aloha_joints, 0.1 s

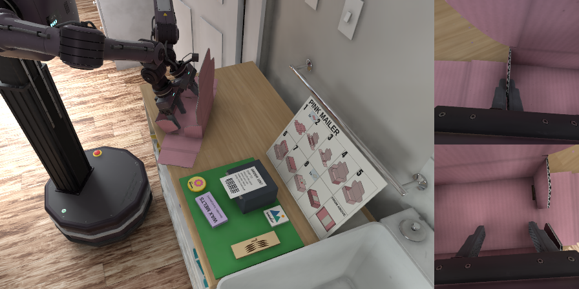R joints 93 11 -123 93 -54 -19 -10, 499 -26 31, 34 1 -94, 2 -100 0, 73. L joints 88 30 -126 100 -38 -42 -28, 543 127 22, 60 1 -80, 1 -100 0, 2. Torso joints 751. Base. Camera 810 -890 885, -13 66 -74, 98 20 0
[1.539, 0.526, -2.197, 1.753, -0.657, -0.725, -0.492, 0.02, 1.616, 0.199, -2.142, 1.629, -0.946, -0.331, -0.179, 0.67, 0.751, 0.000, 0.000, 0.000]

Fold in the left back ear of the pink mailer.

[1.526, 0.515, -2.205, 1.725, -0.642, -0.693, -0.511, 0.00, 1.706, 0.250, -2.137, 1.825, -0.992, -0.541, -0.066, 0.67, 0.750, 0.000, 0.000, 0.000]
